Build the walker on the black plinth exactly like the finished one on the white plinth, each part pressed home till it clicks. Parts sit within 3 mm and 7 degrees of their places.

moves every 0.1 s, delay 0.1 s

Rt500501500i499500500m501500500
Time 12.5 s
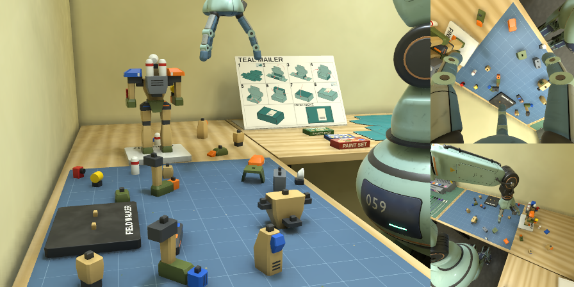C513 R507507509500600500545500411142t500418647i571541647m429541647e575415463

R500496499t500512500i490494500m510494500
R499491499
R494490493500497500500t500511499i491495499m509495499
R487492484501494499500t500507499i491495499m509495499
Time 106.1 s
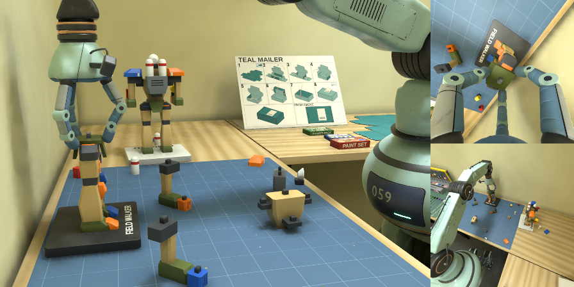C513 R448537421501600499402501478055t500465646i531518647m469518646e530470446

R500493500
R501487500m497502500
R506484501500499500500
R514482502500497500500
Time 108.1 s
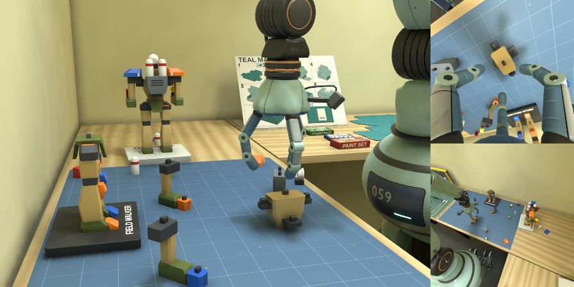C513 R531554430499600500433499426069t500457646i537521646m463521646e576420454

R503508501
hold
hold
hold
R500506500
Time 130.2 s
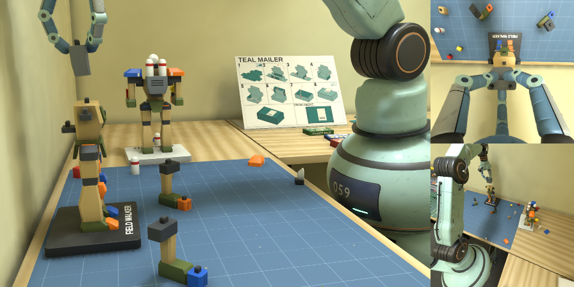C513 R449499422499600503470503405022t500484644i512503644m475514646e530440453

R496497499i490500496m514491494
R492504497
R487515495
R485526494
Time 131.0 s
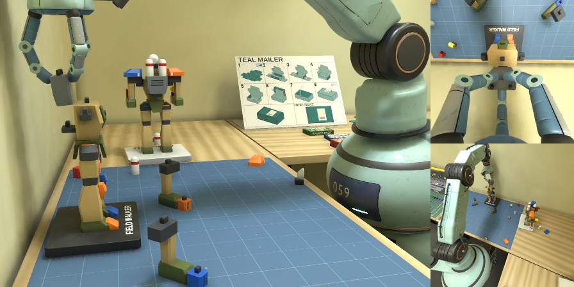C513 R442515419499600503469503405022t500484644i512503644m475514646e523449450

R500507500i490501496m514490494
hold
hold
hold
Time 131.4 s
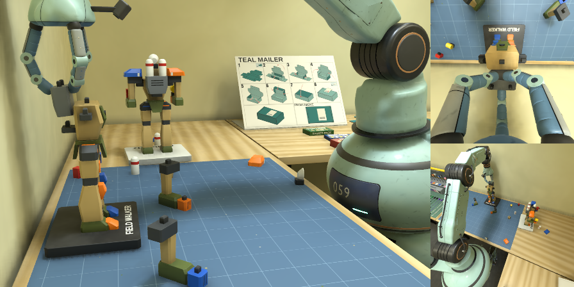C513 R442516419499600503469503405022t500484644i512503644m475513647e523449450

R501501500500500503500
R502502500500500505500
R503502500500500506500
R503502500500500506500
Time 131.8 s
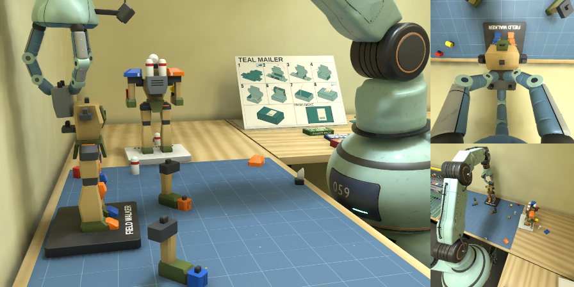C513 R443517419492600503469501405022t500484644i512503644m474513647e527445451

R502503500500500504500
R500505499
R500506500
R500506500
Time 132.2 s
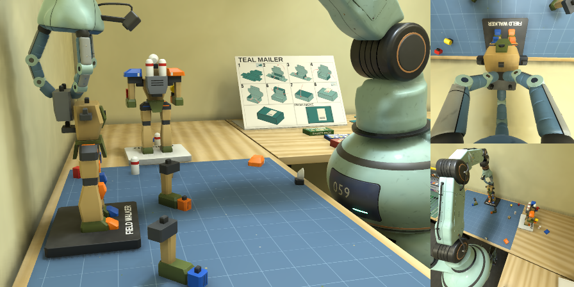C513 R443519419489599503469500405022t500484644i512503644m474513647e529442451

hold
R500501500
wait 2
Rt500504498i493500497m510492496
R500499500t500501499i497500499m504497499
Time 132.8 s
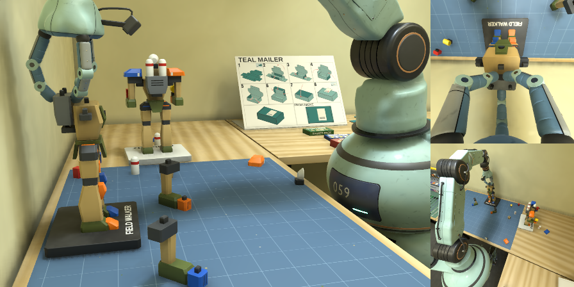C513 R443520419490599503469500405022t500484644i512503644m474513647e529443451

Rt500499500i501501500m499501500
Rt500497500i503502500m498502500
Rt500495500i505503500m496502499
Rt500487502i515511502m493505500
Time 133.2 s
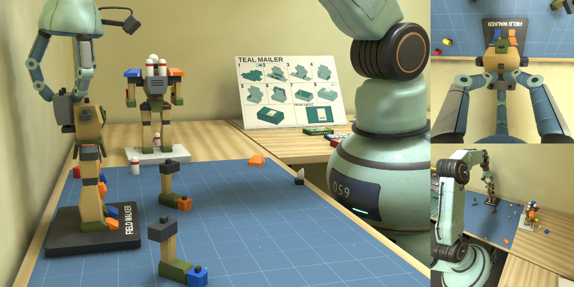C513 R443519419489599503469500405028t500481644i514504644m472515647e529442451

Rm495504500
Rt500491502i510509502m500501500
Rm505498500
R500499500i503503501
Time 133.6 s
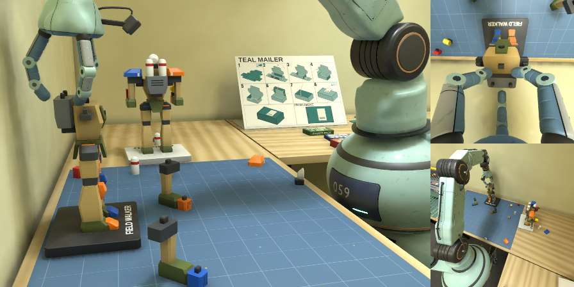C513 R443519419489599503469500405048t500470646i526514645m468518647e529442451

Rt500499500i503503501
R500499500i502502501
R500499500i501501501
R500499500
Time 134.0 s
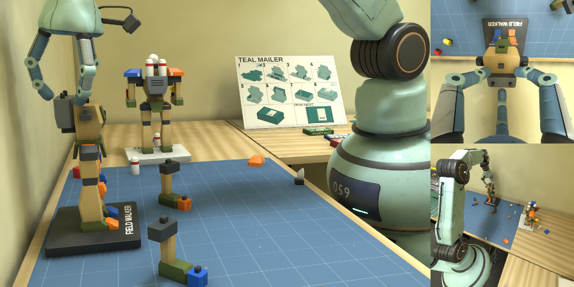C513 R443519419489599503469500405048t500468646i528516647m472516647e529442451

R500499500i499499500
R500499500
R500499500
R500499500
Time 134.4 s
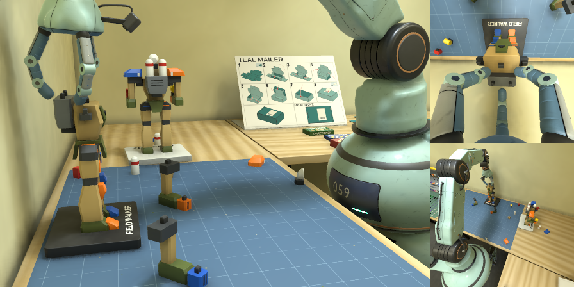C513 R443518419489599503469500405048t500468646i528516647m472516647e529442451

R500499500
R500499500
R500498500
R500496500
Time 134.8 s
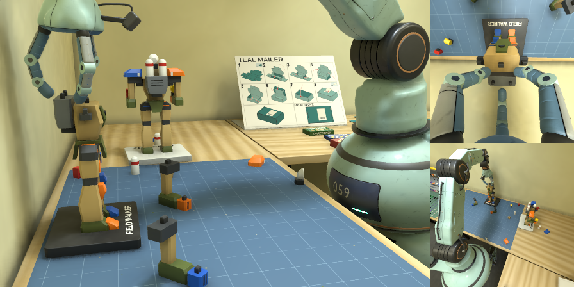C513 R443518419490599503469500405048t500468646i528516647m472516647e529442451

R500494500
R500494500
R500494500
R500496500
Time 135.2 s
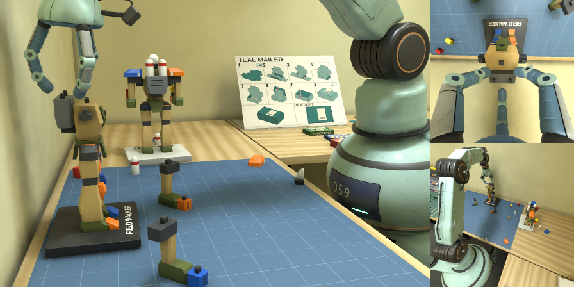C513 R443515419489599503469500405048t500468646i528516647m472516647e529442451

hold
hold
Rt500504500i495497500m505497500
R499500500499500499500
Rt500504500m505497500
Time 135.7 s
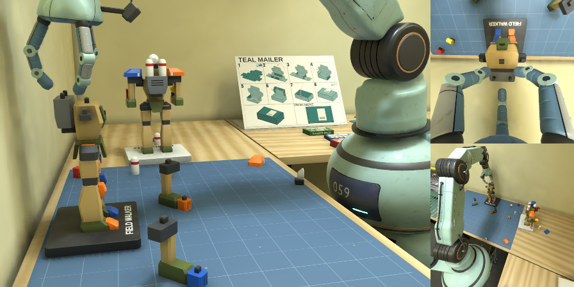C513 R443515419490599503469500405044t500470646i526515647m474515647e529442451

R499500501498499498500t500504500i495497500m505497500
R499499501498499498500t500504500i495497500m505497500
R498500500498500498500t500504500i495497500m505497500
R499500500497500498500t500504501i495497500m505497500
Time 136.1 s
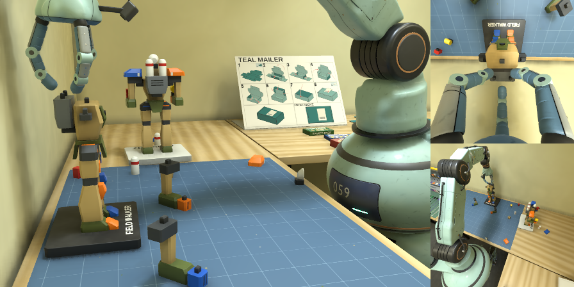C513 R443515419492600500470498405031t500475646i520511647m480511647e527443452

R498500501497500497500t500504501i495497500m505497500
R498500501498500497500t500505500i495497500m505497500
R498501501498500498500t500506500i495497500m505497500
R499500500497500498500t500506500i495497500m505497500
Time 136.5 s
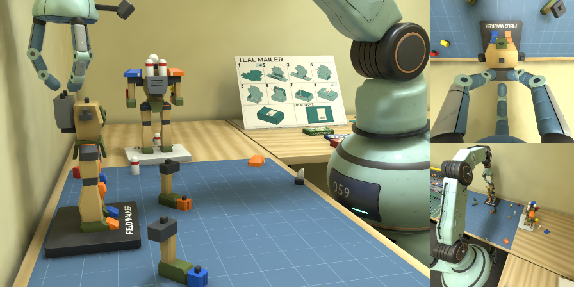C513 R442515419496600497470496405020t500480647i515508647m485508647e525445453

R500500500498500498500t500506500i495497500m505497500
R499502501498500498500t500506499i495497499m506497499
R499503500t500506499i495497499m506497499
R499503500t500505500i495497500m505497500
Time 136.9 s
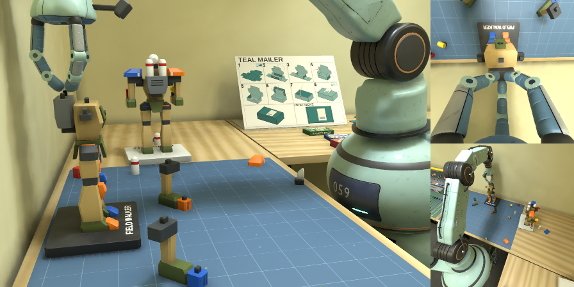C513 R442515419499600493469493405006t500488647i509505647m491505647e524447453

R500502500t500504500i496498500m504498500
Rt500505500i496498500
Rt500502499i497498498m503498498
Rt500504498i493496496m507496496
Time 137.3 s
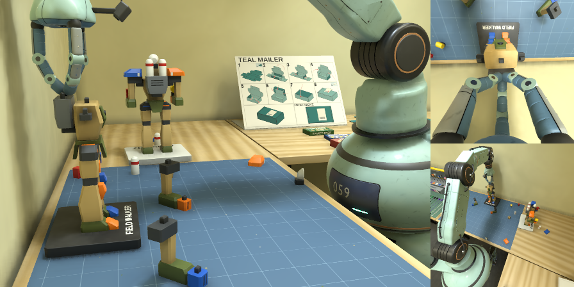C513 R442516419499600493469493405000t500492647i507503647m494503647e524447453

Rt500505498m508496496
R500501500t500505498
R500503500
R499506500
R499507500
R500508500t500508496i488494493m512493493
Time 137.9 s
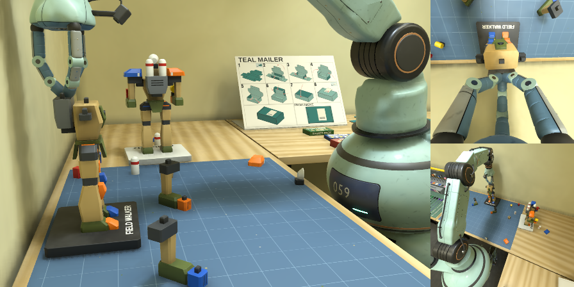C513 R442517420499600493469493405000t500492647i507503647m494503648e524447453

R499511500t500517490i476487483m523486483
R499512499t500526482i467481470m533481470
R499513499
R499514499
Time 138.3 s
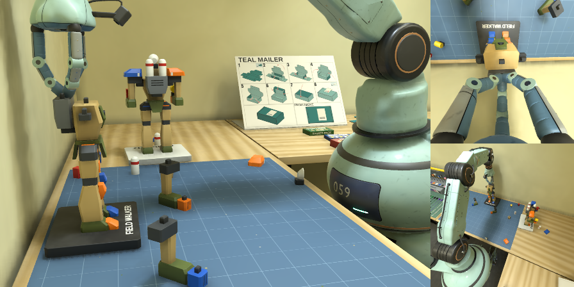C513 R441518419498600493469493405000t500494646i505502646m495502646e523447453

hold
R499514499
R499515500
hold
hold
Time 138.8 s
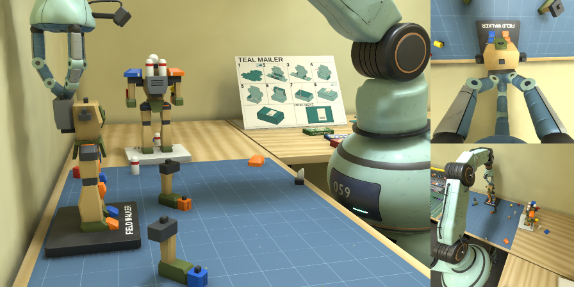C513 R441518419498600493469493405000t500494646i505502646m495503646e523447453

R499499499t500521486i472485476m528484476
R500496500t500504495i489495490m510494490
R500493500t500484500i512507499m488507499
R502489503t500478501i520512500m480512500
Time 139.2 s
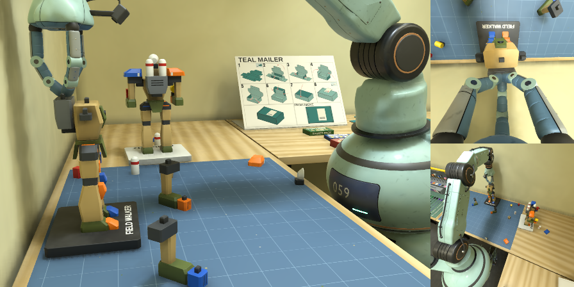C513 R441515420499600493469493405005t500487645i509504644m492504644e523447453

R505487511t500480502
R509489521500501499500
R513495534500502499500
R517503545500502499500
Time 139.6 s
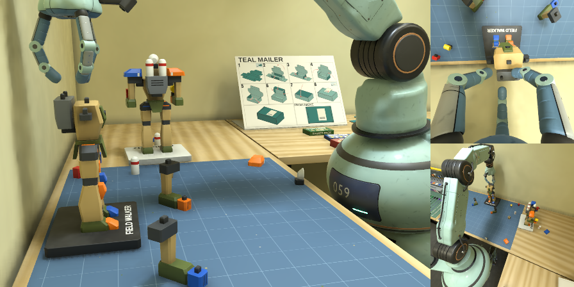C513 R445512428499600493468493406041t500471647i525514646m476514646e528440458

R520510550500502499500
R520515550500503499500
R520518549500503499500
R519520548501502499500
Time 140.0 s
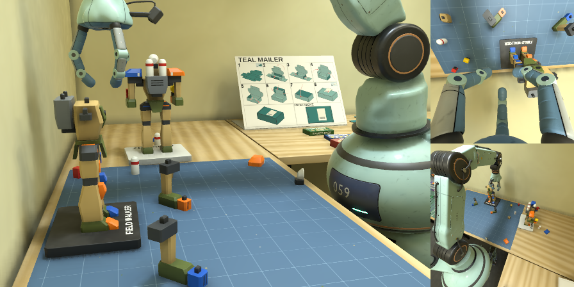C513 R454518450500600492464493407042t500471647i525514646m475514647e537430467

R519523548501502499500
R519526547501503499500
R518527546
R517529545501502499500
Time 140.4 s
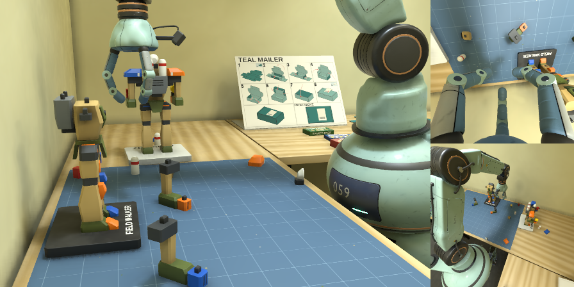C513 R463529471501600493461494408042t500471647i525514646m475514647e540427474

R517533544501503499500
R517536541
R515538537500502500500
R513540533500502500500
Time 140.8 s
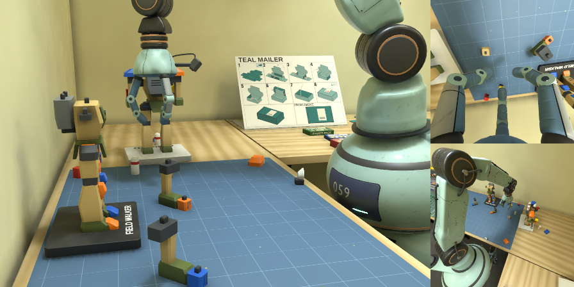C513 R471545489501600492458494410042t500471647i526514646m475514647e537429480

R509540525
R506535516501501500500
R503525508
R501516503
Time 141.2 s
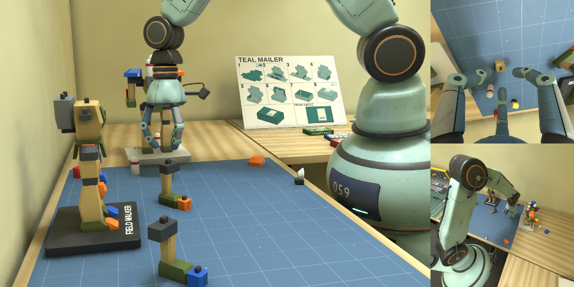C513 R474560497502600493456494410042t500471647i526514646m475514647e531434485

R500508500
hold
hold
hold
R500506500
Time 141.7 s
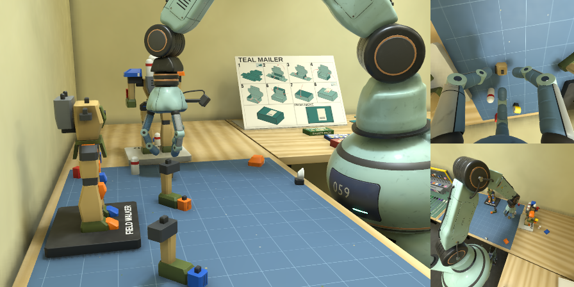C513 R474562497501600493456494410042t500471647i526514646m475514647e530435485

R501512500
R500517500
R500520500500499501500
R500519500
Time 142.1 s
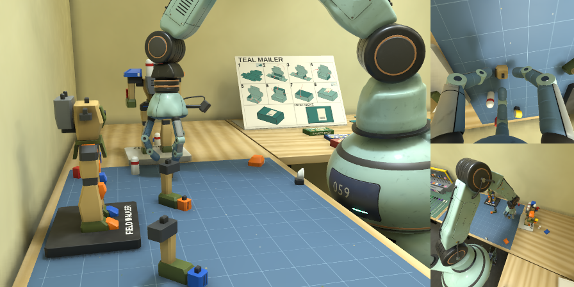C513 R474569497501600493457494410042t500471647i526514646m475514647e526439485

R500514500
R500508500
hold
hold
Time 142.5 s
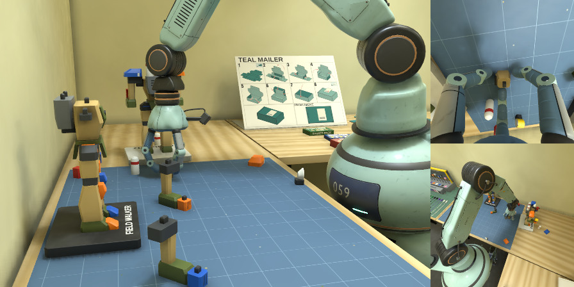C513 R474573497501600493457494410042t500471647i526514646m475514647e524441486

hold
Rt500505500i496498500m504498500
hold
Rt500505500i496498500m504498500
Rt500505500i496498500m504497500
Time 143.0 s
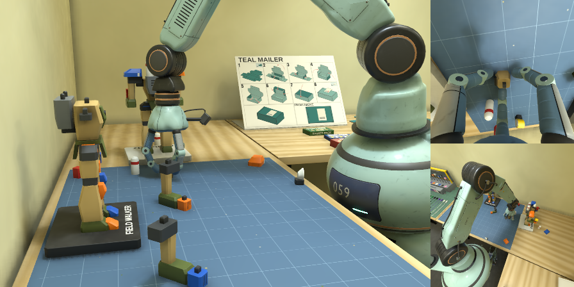C513 R474573497501600493457494410034t500475647i522513646m478513647e524441486

Rt500505500i496498500m504497500
Rt500505500i496498500m504497500
Rt500501500i496498500m501500500
Rt500504498i496498498m504498498
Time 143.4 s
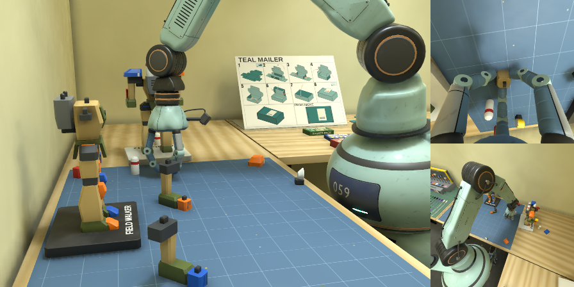C513 R474573497501600493457494410028t500479647i519511647m481511647e524441486

Rt500509496i490494495m511494495
Rt500512495i486492493m515491492
R500497500t500509496i489494495m512492494
R500491500
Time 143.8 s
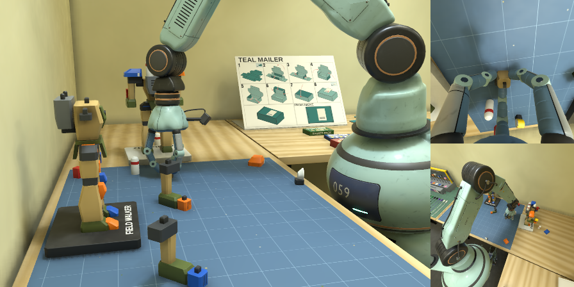C513 R474572497501600493457494410025t500480646i518510646m481511646e524440486

R500481499500501500500
R500469499
R498459493500504500500
R495453483500509499500
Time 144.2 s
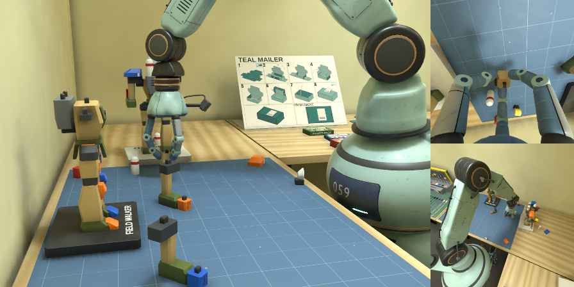C513 R474557495500600493452494412025t500480646i518510646m481511646e531434484

R492451474501514499500t500510496i488494494m514492493
R490454467501517500500t500511495i486493493m515491492
R488458461500520500500t500512494i485492492m517490491
R488462458500522499500
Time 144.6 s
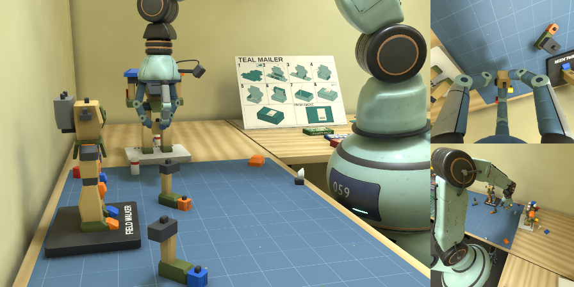C513 R469539482499600495434495425025t500481646i518510646m482511646e540426477

R487464455500524499500t500512495
R487466454500525500500
R487469453500525500500
R486471452500526500500
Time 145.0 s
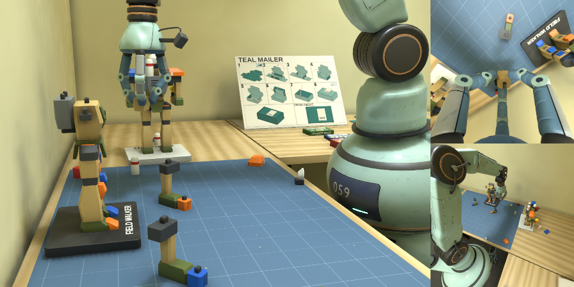C513 R463524462497600496411496455025t500481646i518510646m482511646e543425470

R485474451499527501500
R484476449499527501500
R484478449499528501500
R484482448499528501500
